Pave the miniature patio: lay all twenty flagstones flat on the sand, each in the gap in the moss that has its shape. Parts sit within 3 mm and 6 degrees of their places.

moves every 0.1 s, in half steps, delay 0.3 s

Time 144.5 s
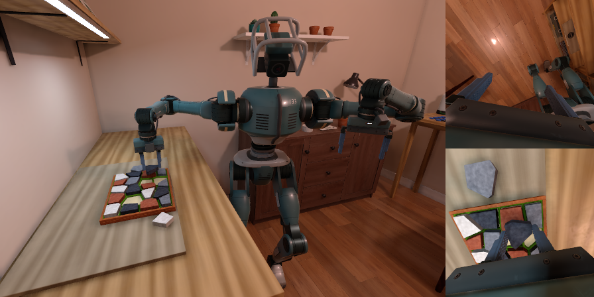C522 R429602450499600500593500537051e433549526 L618575417500600501409499542110e679543453

R504508495e498502495
hold
hold
hold
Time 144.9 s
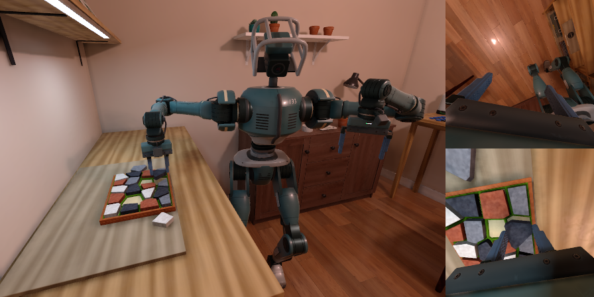C522 R436604445500600500593500537051e429549519 L618575417500600501409499542110e679543453

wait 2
R500508500
R501518503
R501522503
R500520500
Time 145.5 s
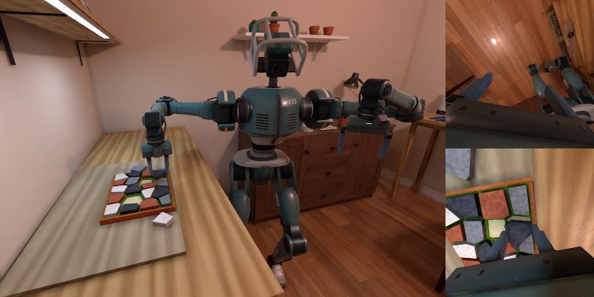C522 R436605445500600500593500537051e429549519 L618575417500600501409499542110e679543453

R500516500
R500510500500502500510
R500504500500502500507
hold
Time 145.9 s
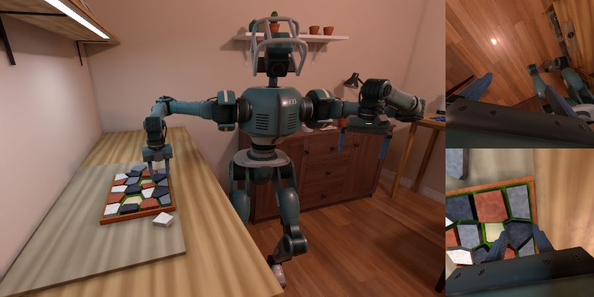C522 R436609445500600500593500537051e429549520 L618575417500600501409499542110e679543453

hold
hold
hold
R500486500
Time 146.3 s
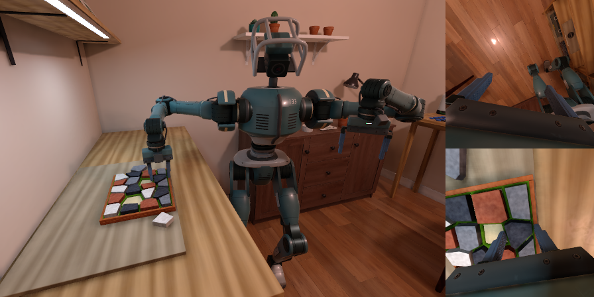C522 R436610445500600500593500536058e429549519 L618575417500600501409499542110e679543453

R497472501500498500500
R490466511500496500500
R475470523500492500525e511506523
R452482543500484500500e522506541
R429494560500478500500e532502555
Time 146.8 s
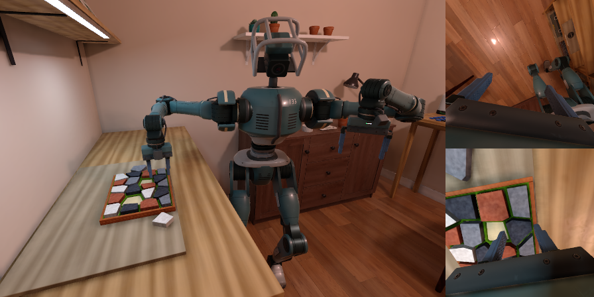C522 R436606446500600500593500537058e429549520 L618575417500600501409499542110e679543453

R415500575500474500500e537500557
R412504578502472501500e536502550
R415512576502472501500e529504538
R424520569500474500500
